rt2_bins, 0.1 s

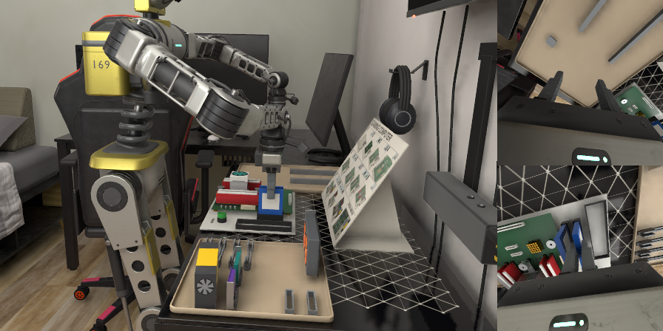R 377 -90 851, 0 -1 -100, -2 -100 1, 7. L 380 392 912, 0 0 -100, 47 -88 0, 62. Base. Camera 393 -1267 1228, -6 97 -25, 100 7 2

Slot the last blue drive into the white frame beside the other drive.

0 128 127 126 128 128 128 255 128 128 128 128 128 128 111 128 128 128
